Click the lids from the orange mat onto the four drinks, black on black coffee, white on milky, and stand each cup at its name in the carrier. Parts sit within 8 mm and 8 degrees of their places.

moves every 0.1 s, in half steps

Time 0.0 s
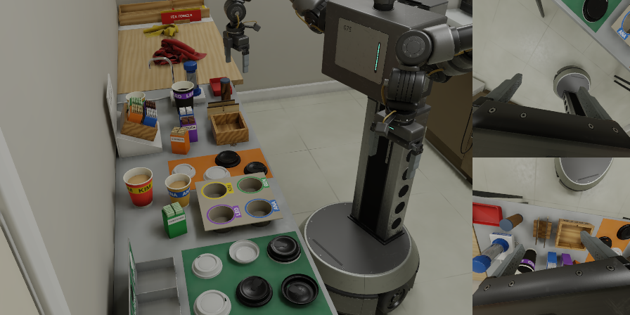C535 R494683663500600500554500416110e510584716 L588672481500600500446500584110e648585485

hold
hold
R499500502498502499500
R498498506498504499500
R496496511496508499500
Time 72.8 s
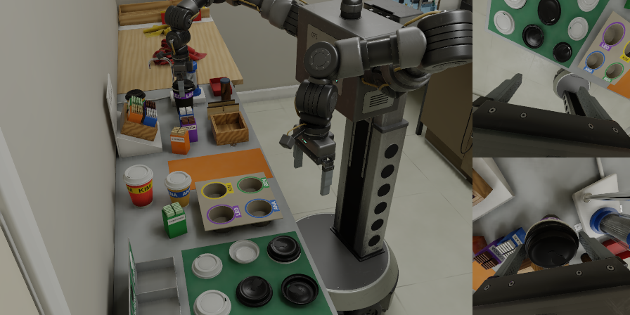C535 R439710673500600500503500600104e478620716 L536672469500600500460500592110e596585464

hold
R502500501500500500497
hold
R500500500500500500497
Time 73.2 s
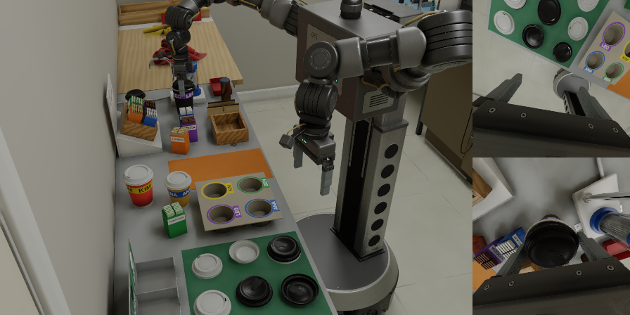C535 R440710673500600500503500600098e478620716 L536672469500600500460500592110e596585464

hold
R500500500500500500497
hold
R500500500500500500497
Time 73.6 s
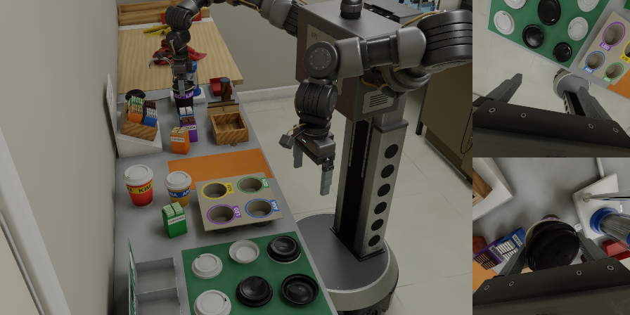C535 R439710673500600500503500600092e478620716 L536672469500600500460500592110e596585464

hold
R500500500500500500497
hold
R500500500500500500497
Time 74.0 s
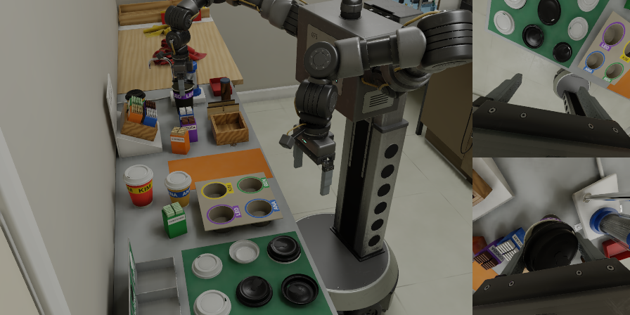C535 R439710673500600500503500600086e478620716 L536672469500600500460500592110e596585464

hold
R500500500500500500497
R500500500500500500497
R500500500500500500497
R500500500500500500497
R500500500500500500497
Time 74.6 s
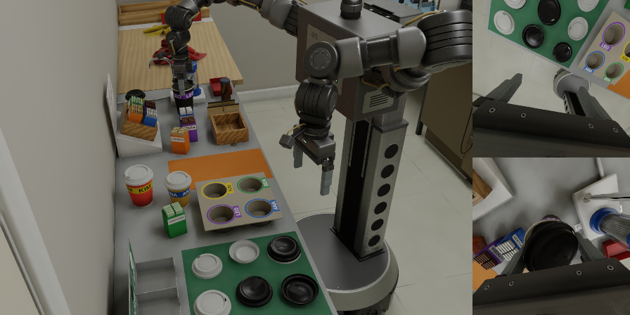C535 R439710673500600500503500600086e478620716 L536672469500600500460500592110e596585464

R500500500500500500497
R500500500500500500497
R500500500500500500497
R500500500500500500497
R501500498500500500497
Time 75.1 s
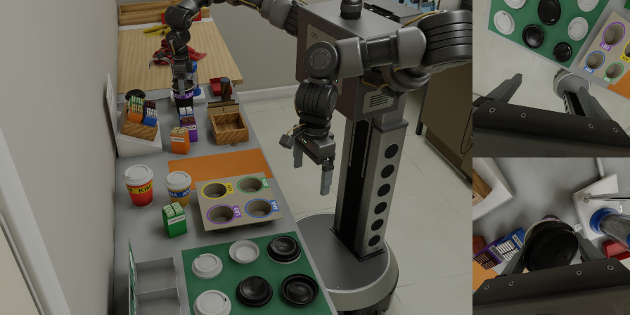C535 R439710674500600500503500600086e478620716 L536672469500600500460500592110e596585464

R501500498500500500497
R501500498500500500497
R500500500500500500497
R500500500500500500497
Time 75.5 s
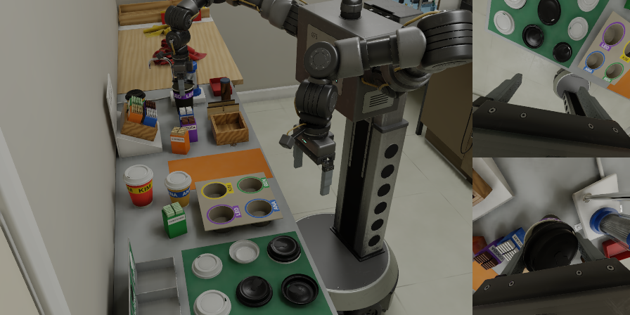C535 R439710673500600500503500600086e478620716 L536672469500600500460500592110e596585464

hold
R500500500500500500497
R500500500500500500497
R500500500500500500497
R500500500500500500497
R500500500500500500497
R500500500500500500497
R500500500500500500497
R500500500500500500497
R501500498500500500497
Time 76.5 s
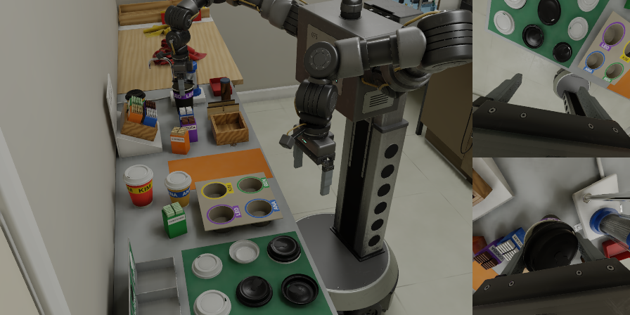C535 R439710674500600500503500600086e478620716 L536672469500600500460500592110e596585464

R501500498500500500497
R500500500500500500497
R500500500500500500497
R500500500500500500497
